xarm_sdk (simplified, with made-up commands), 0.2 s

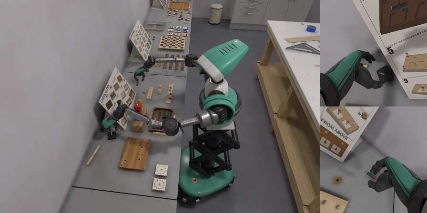R 609 -390 939, -1 -2 -100, 100 -5 -1, 26, tips 15 26 124, 24 67 125, 7 67 125, -10 40 66, -22 39 59. L 730 206 950, 0 0 -100, -97 -24 0, 72, tips 15 -3 125, 24 -90 125, 6 -90 125, -10 -40 66, -22 -39 59. Base. Camera 305 1241 2155, 6 -73 -68, -100 -8 1
right.set_servo_cartesian([609.3, -390.1, 939.2, -179.6, 0.9, 87.1])
right.set_gripper_position(229)
right.move_thumb(15.1, 26.1, 124.0)
right.move_index(23.5, 66.8, 125.0)
right.move_middle(6.6, 67.1, 125.3)
right.move_ring(-9.8, 40.4, 66.0)
right.move_little(-21.5, 39.2, 59.5)
left.set_servo_cartesian([729.9, 206.5, 949.9, -179.9, -0.3, -76.0])
left.set_gripper_position(635)
left.move_thumb(15.2, -3.4, 124.6)
left.move_index(23.7, -89.9, 125.4)
left.move_middle(6.3, -90.2, 125.3)
left.move_ring(-9.7, -39.8, 65.9)
left.move_little(-21.6, -39.1, 59.5)
base.move(0.0, 0.0, 0.0)

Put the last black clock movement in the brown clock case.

right.set_servo_cartesian([629.3, -416.6, 932.6, -179.9, 1.2, 87.0])
right.set_gripper_position(230)
right.move_thumb(15.1, 26.4, 124.2)
right.move_index(23.5, 67.5, 125.1)
right.move_middle(6.6, 67.5, 125.4)
right.move_ring(-9.8, 40.4, 66.1)
right.move_little(-21.4, 39.3, 59.6)
left.set_servo_cartesian([729.8, 206.8, 950.0, -180.0, -0.3, -75.9])
left.set_gripper_position(633)
left.move_thumb(15.3, -3.1, 124.5)
left.move_index(23.7, -90.1, 125.3)
left.move_middle(6.1, -90.2, 125.3)
left.move_ring(-9.8, -39.9, 65.8)
left.move_little(-21.4, -39.2, 59.4)
